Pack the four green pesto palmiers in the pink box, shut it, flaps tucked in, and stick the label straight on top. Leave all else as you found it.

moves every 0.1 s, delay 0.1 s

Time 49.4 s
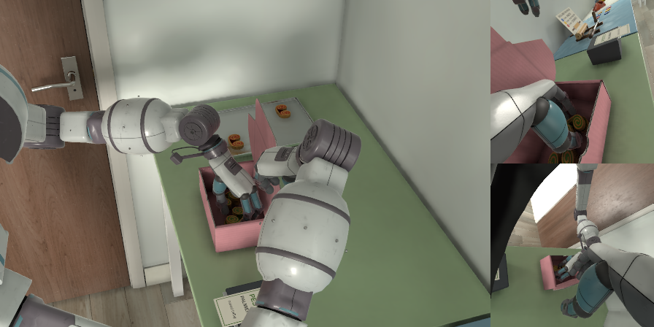C540 R525723489521593531418499558059t522518653i530597655m506597655e497723372 L497781530501600500416501555043t521476653i530411655m506413655e370747576

Lt500499500
hold
hold
Lt500499500
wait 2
R499501503 L500488500
R498502507 L500475500500501500500
R498502509 L499465502500503499500
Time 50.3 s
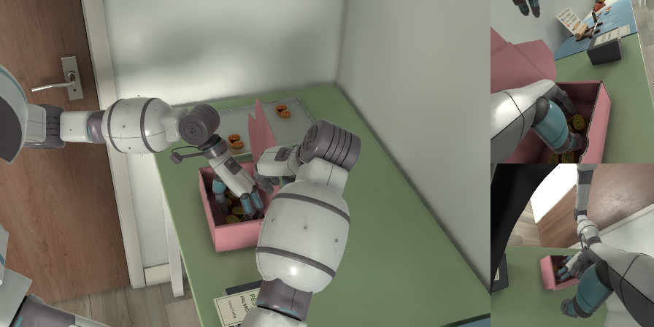C540 R525723490521593531418499558059t522518653i530597655m506597655e497723373 L497779530500600500416500555050t522477653i530407655m506407655e370746577

R498502508 L498462505501506499500e507486511
R498502508 L497465509501511497500
R498502509 L497469514501515496500
R497502510500501500500 L497474517501517496500
R497502510 L498475519501518496500t500501500i500499500m500499500
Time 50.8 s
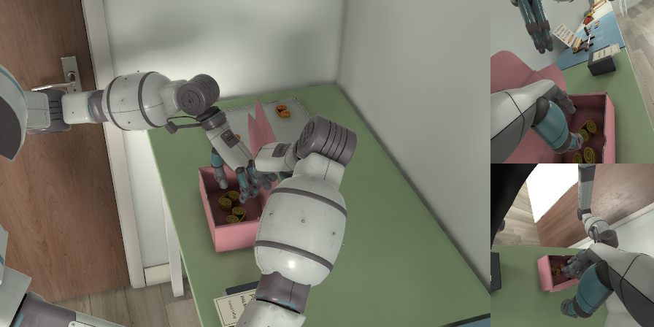C540 R524725494521593531418499558059t522518653i530597655m506597655e497723376 L496760534505600501426503567050t522477653i530407655m506407655e373737583

R497503511 L499477519501518496500t500504500i500496500m500496500
R497503512 L500478519501517496500
R497503512 L501478520501517496500
R497503512 L501479521502517495500t500502500
R497503512 L501480520502517495500
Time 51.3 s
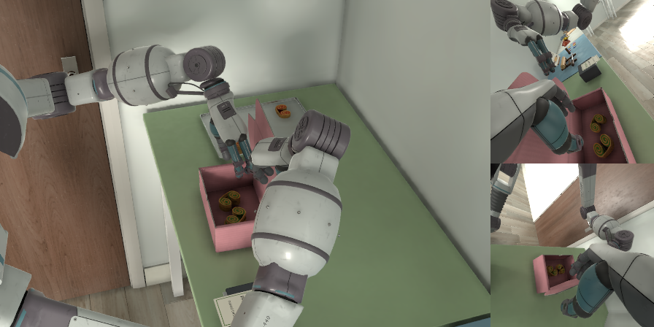C540 R523726500521593530419499558059t522518653i530597655m506597655e497724381 L496747544514599500453507588057t521480653i530403655m506403655e376729589

R496503512 L501480520501517496500
R497504509 L502479520501517496500
R499506506500501500500 L503481520502517496500
R500506505 L503482519502518496500
R500506504 L503483519502518496500
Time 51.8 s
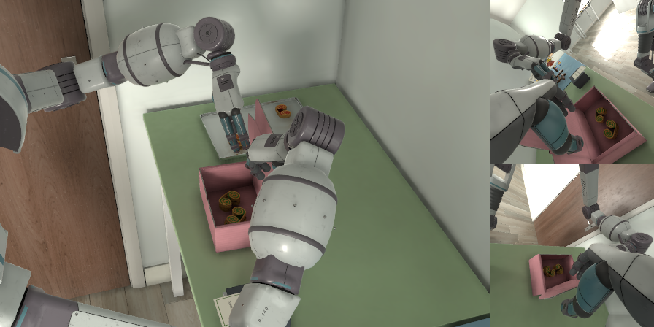C540 R521728506521593530419499559059t522518653i530597655m506597655e496724385 L497736555523597496485508599058t521481653i530403655m506403655e382724591

R499506504 L505484520502517496500
R499506505 L506487519502517496500
R500506504 L508491518502517496500e521488502
R500507503 L510494518502517496500e519482505
R500508501 L512498517502517496500e519480505
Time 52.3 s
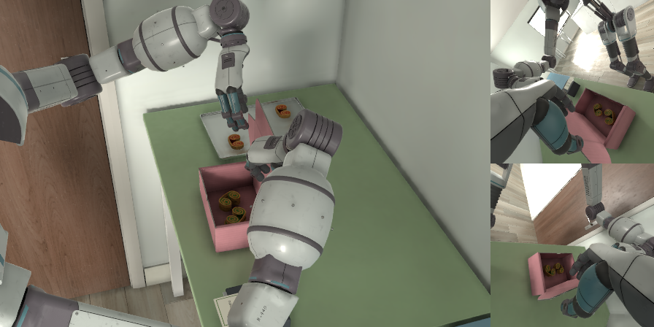C540 R521732508521593530419499559059t522518653i530597655m506597655e496726387 L500728565530595489520505598058t521481653i530403655m506403655e393719592

R499508500 L512504516502516496500e518482503
R500508500 L512512513501515497500e515486502
R500508500 L509519509501512497500e510489502
R500509500 L505526505501507498500e499489505
R500506500 L502525503e493492505
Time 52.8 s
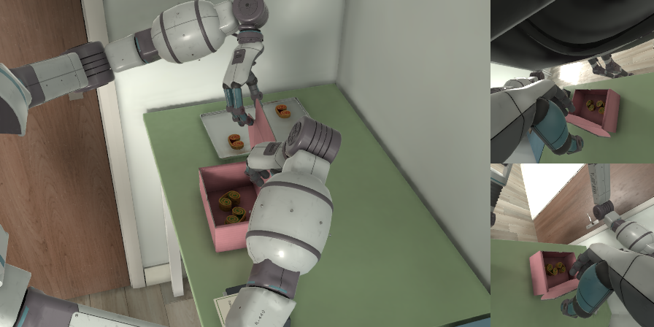C540 R521737509521593530419499559059t522518653i530597655m506597655e494728386 L506732572532593481548502588058t521482653i530403655m506403655e402711593

R499505500 L499517501
hold
hold
hold
L500501500
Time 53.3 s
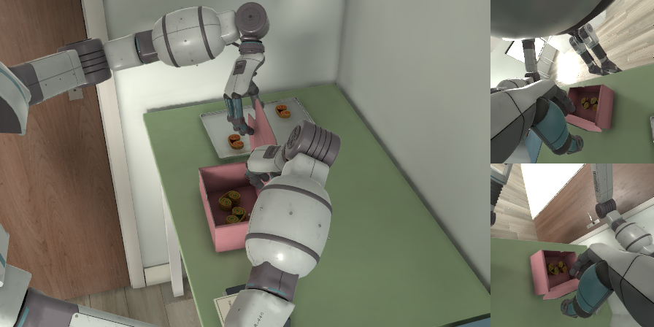C540 R521738509521593530419500559059t522518653i530597655m506597655e494729386 L507739573532593481550501587058t521482653i530403655m506403655e400709594

hold
R500499500501503500500t500503500i500497500m500497500 L500500500500496500500t500499500i500501500m500501500
R499499501500509500500m500499500 L499499499500490500500t500493499i500505499m500503499
R498499501500513500500t500510499i500494499m500497499 L498499499500486500500t500498500i500502500m500502500
R497499500501515499500t500502500i500498500m500498500 L497499500500484499500t500496500i500504500m500504500
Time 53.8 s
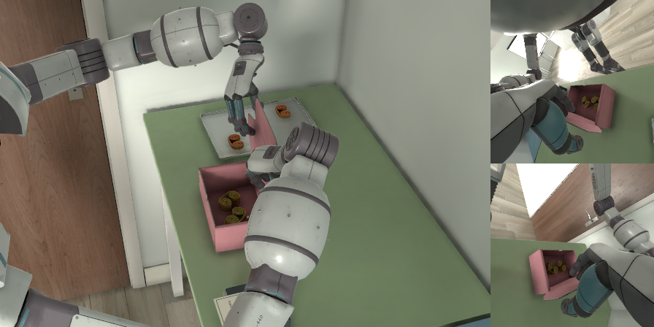C540 R521738509523593529423499564055t522520653i530595655m506595654e494730385 L507739573533593483543501590055t521480653i530405655m506404655e398709595

R496501498501516499500t500503500i500496500m500495500 L495500500499484498500t500497500i500504500m500505500
R493501497502516498500t500503500i500496500 L493500500499484497500t500496500i500505500m500501500
R492500498502517497500t500499500i500495500m500495500 L492500498499483497500t500502500i500505500
R491500500501518499500i500495500m500495500e495507491 L492500497499482498500i500505500e465482509
R491499501500517500500i500496500m500492500 L493499496500482499500i500505500
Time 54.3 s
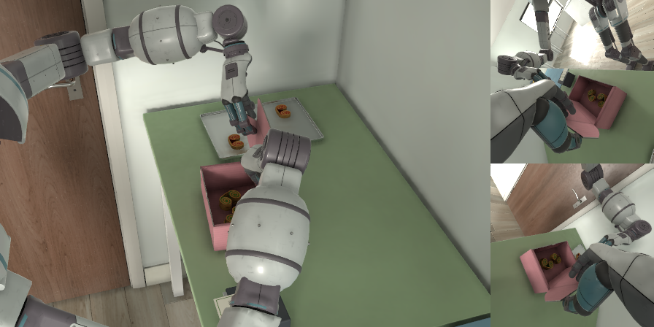C540 R519738508533592522446499584044t520525653i529589654m506591655e491735379 L504739573539592494514500599046t520476653i530411655m506406655e383705599

R492499502500517500500i500495500m500494500 L494499495500483500500i500505500
R493501503500516500500i500496500m500494499 L494501493499484500500i500505500
R493501505499515501500i500496500m499494499 L495500493499485500500i500505500
R493499506499513501500i500495500m499491499 L496499492499487500500i500505500
R494499506500510501500m500495500 L497499492499490501500i500505500
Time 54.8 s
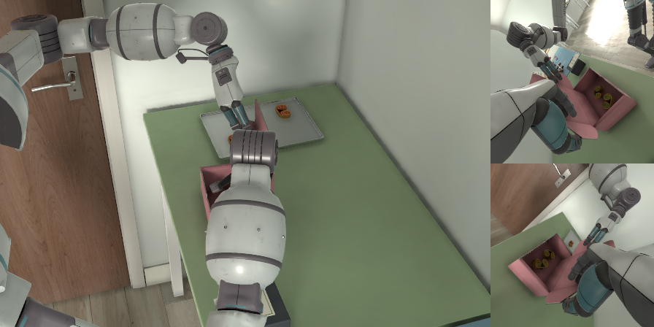C540 R515738509537592511473499596041t520522653i529582654m506584655e489738381 L501739570539592506483500599045t519478653i530419655m506406655e370695602

R494500507500507501500i500495500m500494500 L497500491499493502500i500505500m500499500
R495500507499505502500i500495500m500495500 L499500492500495502500i500506500
R496499508499504502500i500495500m500495500 L501500492499496502500i500506500
R497499508500503502500i500495500m500495500 L501500492499497502500i500506500
R497500509500502502500i500495500m500495500 L501500492499498501500i500506500
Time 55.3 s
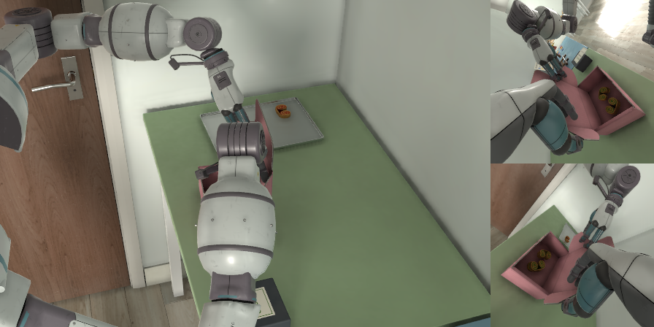C540 R512738512535593505487500599035t521519653i529574655m506575655e488738386 L500739566534593511470500595045t521482653i530428655m506406655e367692603

R498500509500502501500i500495500m500495500 L502500491499498501500i500506500
R500500507i500495500m500495500 L503501493500498501500t501490499i500504498m500502499
R501500504500501500500i500495500m500495500 L502501496t502481498i499508496m500505499
Rt501510499i500497499m500499499 Lt502474495i499511494m500508498
Rt501519498i500493497m500498498 Lt502479496
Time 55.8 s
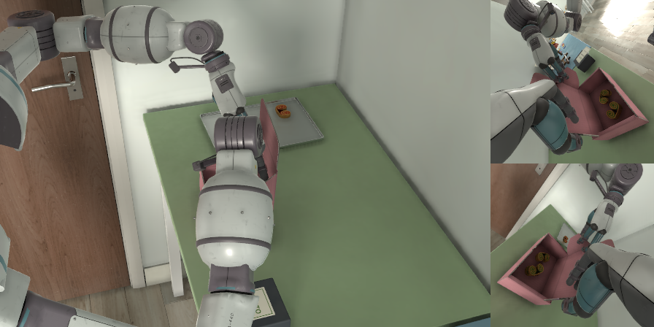C540 R511738516534594504490500600027t521520653i529567655m506567655e488738390 L500739563532594512467500594032t521475653i530437653m506408654e369694603

Rt502526495i500489495m500496497 Lt501483496i500509497m500507499
Rt502524494i500490495m500495497 Li500508499m500506500
R499500500t502519495i500490496m501492498 Lt501488497i500509498m500505500
Rt500510498i500494499 Lt501485496i499511496m500505499
Rt499507499i499495500m500494499 L500500500t501482496m500505500
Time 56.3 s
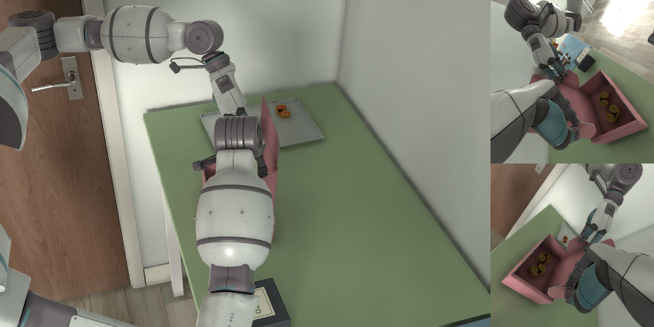C540 R511738516534594504490500600001t523540651i530557651m506564652e488738390 L501739562532594511467500594010t522462651i530445652m506418653e369694603

Rt499510498i499493499m500494499 Lt502481495m500505500
Rt500512498i499493498m500494499 Lt502481495m500504500
Rt500514497 Lt502481494i500511495m500504499
Rt500516496 Lt502481494
Lt502481494i499512494e501514497
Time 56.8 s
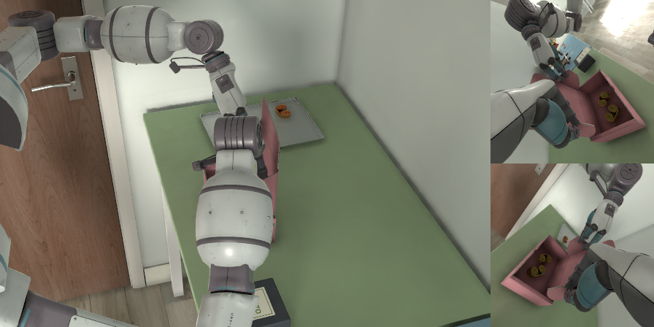C540 R511738516534594504490500600000t522537653i529555652m506560654e488738390 L501739563532594511467500594005t522461652i530444652m506425652e369694603

Le502525494
Rt500517495i500494497m501495497 Le503529492
Rt500520494i500492496m501494496 Le505530491
Rt500516495i500494497m500495497 Lt503480494m500501500e506532489
Rt500515496 Le507534487
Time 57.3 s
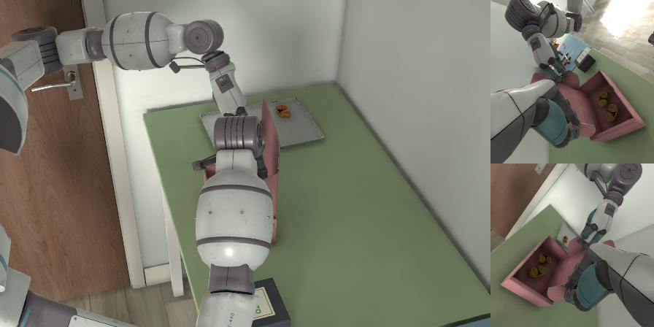C540 R511738516534594504490500600000t523538653i530556652m506560654e488738390 L501739563532594511467501594004t522461652i530444652m506427651e370706600

Le509535486
Le511536484
Ri499493497 Le512535482
Rt500517495i499491496 Le514534481
Rt499515496i499492497 Le513529483
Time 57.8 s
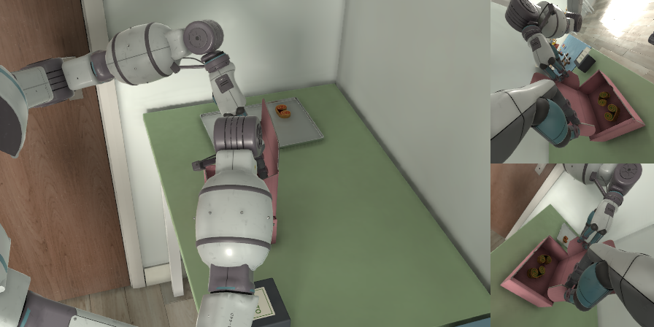C540 R511738516534594504490500600000t523539653i530556653m505560654e487738390 L501738563533594511467501594004t522460652i530444652m506428651e374724591

hold
Rt499516495i498492496
Rt499515496
Ri499493497
hold
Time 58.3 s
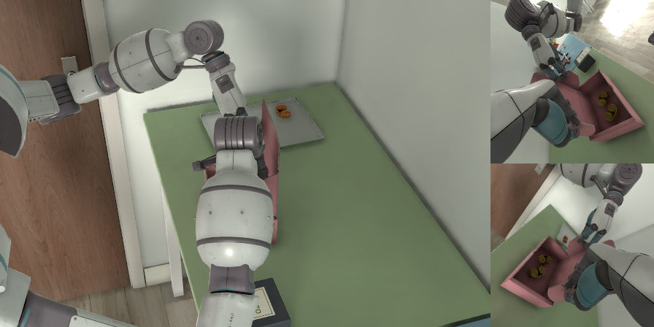C540 R511738516534594504490500600000t523539653i530556652m505560654e487738390 L501739562532594511467500594004t522460652i530444653m506428651e378732587

R499500501 L498500499500501499500
R492501503501503496500 L492502495501504496500i498514493
R485502505502505492500t499516495i499492496 L486505491502505493500
R481504504502504489500t500519494i498490495m501495497 L483508490502504489500
R481506503503502487500t500521493i498488494 L483509491502502488500
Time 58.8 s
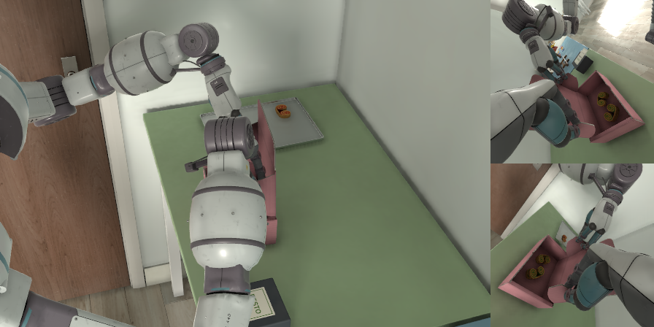C540 R508739517539592503494499600000t523538653i531556653m505558653e486740390 L498740561538592511471501596004t522460652i530444653m506428651e373733586

R484508502503500488500t500522493i499487494m501495498 L486511492502501488500
R488507501502499490500m501497499 L490510494501500490500
R493505500i500485493 L495507497501500495500
hold
R500500501500500499500
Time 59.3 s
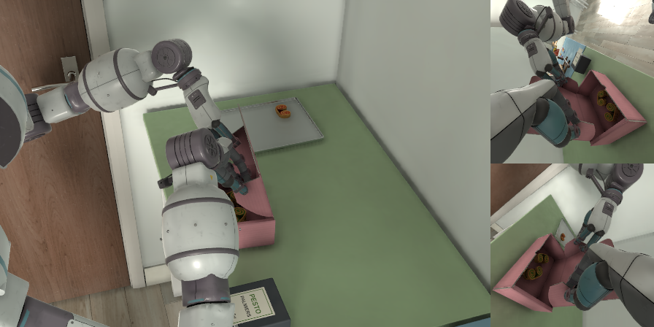C540 R502742517555583506495496600000t523539653i528557653m507556653e483745387 L492743558554583513472503596004t523461652i530443653m506428651e358742579

hold
L500502499
R499500501 L499503499500500499500
R494503498501499497500 L494506497500500497500
R488506495501499493500t499521493m500499500 L489510495501500493500t503480494
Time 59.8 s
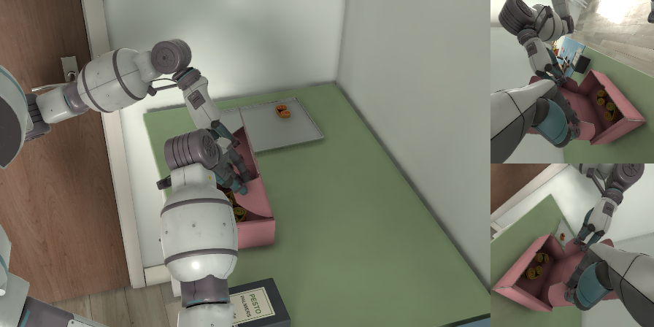C540 R502742517556583506495496600000t523539653i528557653m507556653e483745387 L492743558555582513472503596004t523461652i530444653m506428651e357742579

R484510494502500489500 L486514494502501489500
R484513495503500486500 L485517495502501486500e468531462
R485516496503499484500 L486520496502500485500
R487517496503499484500 L488521497503500485500
R488517496503500485500 L490522498503500485500
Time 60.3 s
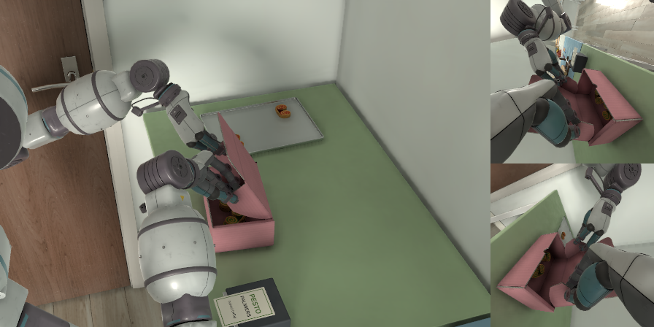C540 R495747515572569509494494600000t523539653i528557653m507557653e477752381 L486749556571569515473507596004t523461652i531443653m506428651e342755563

R489518496503500485500 L490522499503500485500
R491519496503500484500 L491523500503500485500
R492519496503499485500 L493523501503500485500t503486496i498511495
R493517497503499487500 L495521501502500487500t501496499i499503499
R496514497502500490500 L497517501502500490500t500501500i501500500
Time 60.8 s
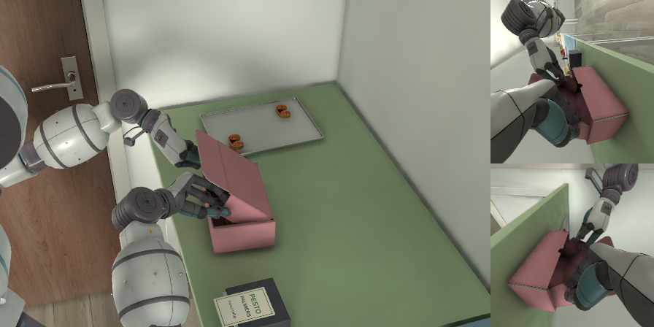C540 R490756513588545512491491599000t522539653i528557653m507557653e467760373 L481759556588545518476509597004t522460652i530443653m506428651e329767540

R498508499501500494500t499514496i500489495m499500500 L499511501t501501500i501500500m500499500
L501506501500500498500t501501500i501499500m500498500
Lt501500500i501495501
Lt502502500i502491502m500496501
R501501500 Lt502502500i502489502m500497501
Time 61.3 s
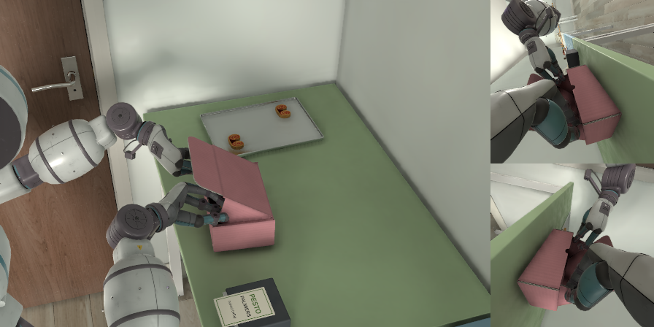C540 R489760512593535513490490599000t521539653i527557653m506559654e463763370 L480763556592535518477510597008t521464653i530444653m506426651e327770531

Lt502502499i502488501m500499500
Rt500515495i502488495 Li500495500m500502499
R501502500t500518495i501487494m501497499 L501501500i499503499
Rt501520493i499486493m501497498 Lt500500501m500503500
Rt500523493i495491496m501497498
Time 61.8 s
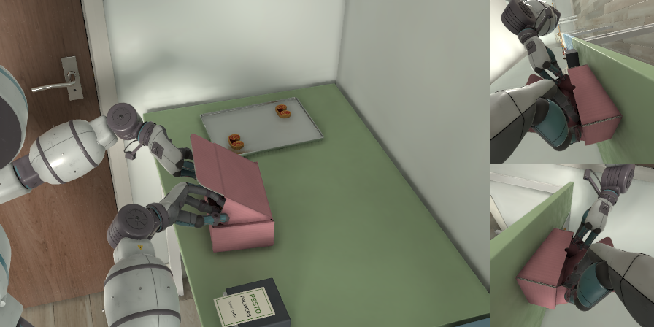C540 R490760512593536513490490599000t521538653i533555653m505559654e463763370 L480763556592536518477510597016t523466652i532433654m506425652e328770531

R500501501 Lt499498500i500501499m500502500
Rt501521493i498487494m500496498
hold
L500500500
Lt500498500
